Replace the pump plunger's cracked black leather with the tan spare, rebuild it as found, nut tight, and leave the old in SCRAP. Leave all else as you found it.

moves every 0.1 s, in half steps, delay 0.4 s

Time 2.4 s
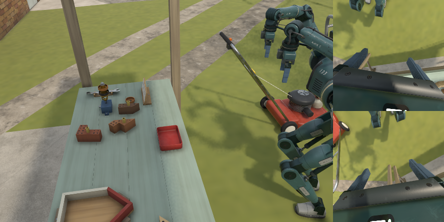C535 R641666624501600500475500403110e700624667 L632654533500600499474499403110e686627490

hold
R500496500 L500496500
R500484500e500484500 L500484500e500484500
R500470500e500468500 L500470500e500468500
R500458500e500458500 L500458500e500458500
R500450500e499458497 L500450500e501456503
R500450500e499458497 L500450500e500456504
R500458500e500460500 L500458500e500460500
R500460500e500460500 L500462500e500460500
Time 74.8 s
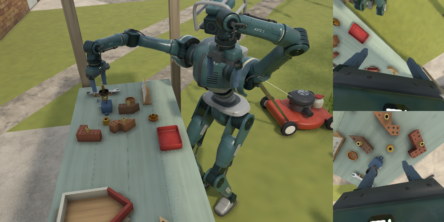C535 R411673557500600500461500408074e448634620 L550623472500600499563499423110e616597491

R491432560500486500500e523450524
R490468566500488500500e513474541
R489508564500488500500
R490552555502488501500
R492582544502486501500
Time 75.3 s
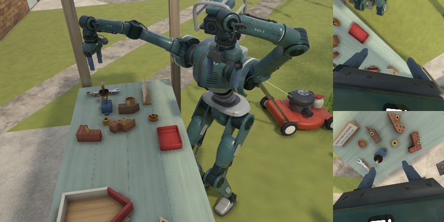C535 R409647567500600500476500403074e453623620 L550623472500600499563499423110e616597491

R495598532500486500500
R496602521500486500500
R498604515500488500500
R498604511500490500500
R499596506e496530521
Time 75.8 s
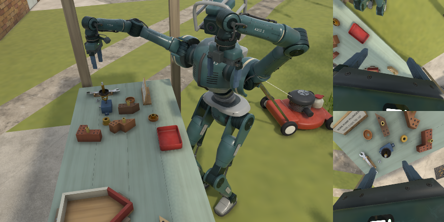C535 R407658582500600500488500401074e453625635 L550623472500600499563499423110e616597491

R499586502500498500500e496528514
R500576500e495530509
R500568500
R500556500
R500542500
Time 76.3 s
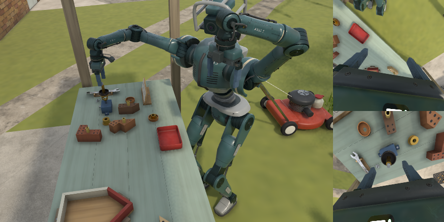C535 R406685585500600500496500400074e451637645 L550623472500600499563499423110e616597491

R500524500
hold
hold
R500498500500500500477
hold
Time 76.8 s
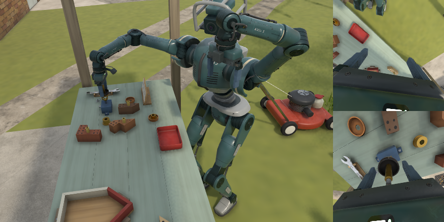C535 R406701585500600500497500400074e450643647 L550623472500600499563499423110e616597491

hold
hold
hold
hold
hold
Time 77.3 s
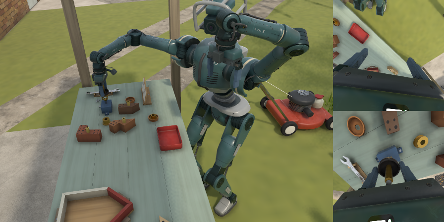C535 R406701585500600500497500400056e450643647 L550623472500600499563499423110e616597491

hold
R500480500
R500458500
R500446500
R500444500
R500442500
R501444498
